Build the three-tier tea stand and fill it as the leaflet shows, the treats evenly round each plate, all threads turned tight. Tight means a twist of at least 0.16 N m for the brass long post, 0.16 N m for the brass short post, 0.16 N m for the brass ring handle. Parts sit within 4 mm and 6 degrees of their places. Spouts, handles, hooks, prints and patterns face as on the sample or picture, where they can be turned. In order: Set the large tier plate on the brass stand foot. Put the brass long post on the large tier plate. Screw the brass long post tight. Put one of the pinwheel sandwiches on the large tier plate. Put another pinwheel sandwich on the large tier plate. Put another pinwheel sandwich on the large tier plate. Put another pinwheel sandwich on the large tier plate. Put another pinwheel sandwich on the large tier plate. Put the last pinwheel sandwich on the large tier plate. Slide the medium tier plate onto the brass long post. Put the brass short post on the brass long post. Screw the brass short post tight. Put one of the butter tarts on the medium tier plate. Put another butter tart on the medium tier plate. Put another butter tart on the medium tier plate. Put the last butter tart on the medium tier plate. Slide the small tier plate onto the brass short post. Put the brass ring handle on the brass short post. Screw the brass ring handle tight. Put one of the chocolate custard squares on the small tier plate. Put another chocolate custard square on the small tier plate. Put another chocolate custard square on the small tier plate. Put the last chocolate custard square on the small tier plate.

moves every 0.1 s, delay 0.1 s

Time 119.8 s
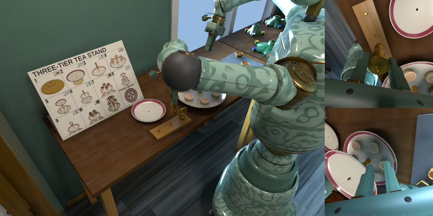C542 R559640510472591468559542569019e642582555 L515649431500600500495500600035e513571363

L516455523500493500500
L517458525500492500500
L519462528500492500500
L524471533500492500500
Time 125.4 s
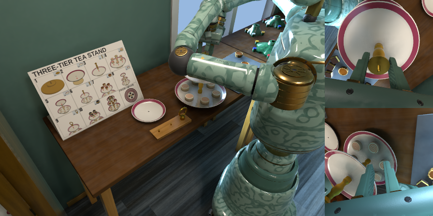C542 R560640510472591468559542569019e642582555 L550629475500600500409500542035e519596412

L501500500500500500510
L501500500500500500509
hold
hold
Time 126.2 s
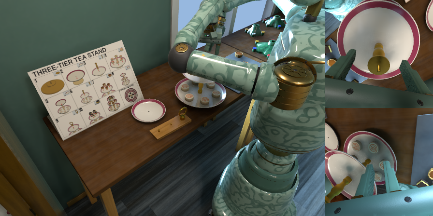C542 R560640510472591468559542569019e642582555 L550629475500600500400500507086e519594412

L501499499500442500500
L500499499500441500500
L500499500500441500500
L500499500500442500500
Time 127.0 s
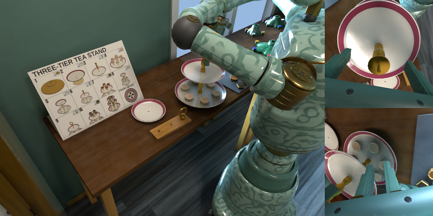C542 R560640510472591468559542569019e642582555 L550629475500600500512500401100e521571408

L500499500499442500500
L500499500500442500500
L501499499500442500500
L501499499500442500500
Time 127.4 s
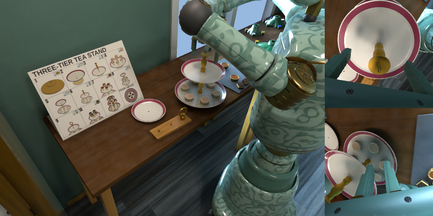C542 R560640510472591468559542569019e642582555 L550629475500600500584500446100e526560408

L501499500500441500500e520474504
L500499500499441500500e516481503
L500499499499442500500e507492501
L500500499500442501500e501499500
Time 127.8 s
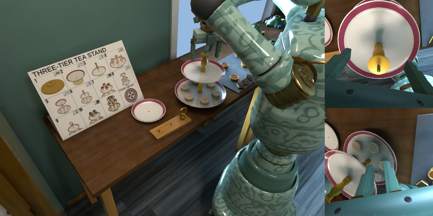C542 R560640510472591468559542569019e642582555 L550629475500600500595500531100e533550409

L500499500500442501500e499501500
L501499500500442500500e500500500
L501499500500454500460e500499499
L500500499500477500460
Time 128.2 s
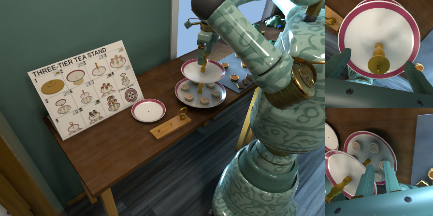C542 R560640510472591468559542569019e642582555 L550629475500600500540500592100e533549409

L500500499500494500460
L501500499500500500460
L501499500500501500460
L500499500500501500465
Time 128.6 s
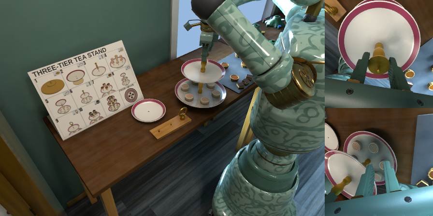C542 R560640510472591468559542569019e642582555 L550629475500600500529500596035e533549409

hold
hold
L500499499500513500500
L501500499500536500500
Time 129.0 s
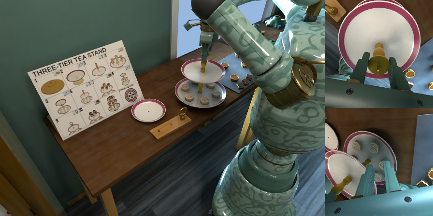C542 R560640510472591468559542569019e642582555 L550629475500600500531500595035e533549409

L500500499500553500500
L500500499500559499500
L500500499500559499500
L500500499500559499500
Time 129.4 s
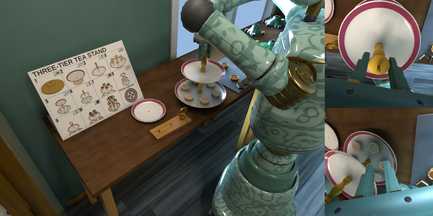C542 R560640510472591468559542569019e642582555 L550629475500600500589501546035e527558408

L501500499500558499500
L501500499501558499500
L501500499501559499500
L500500499500559499500
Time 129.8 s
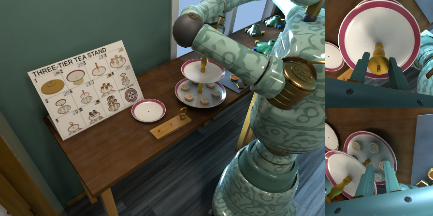C542 R560640510472591468559542569019e642582555 L550629475499600500592501461035e521569408

L500500499499559499500
L500500499500558499500
L500500499500559499500
L500500499499559499500
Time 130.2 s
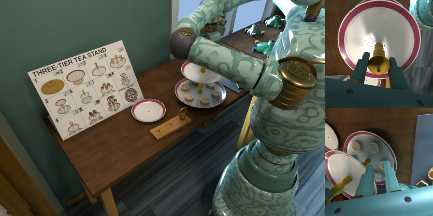C542 R560640510472591468559542569019e642582555 L550629475500600501529501404035e519580409

L500500499499558500500e500527506
L500500499499559500500
L500500499500559499500
L500500499500559499500
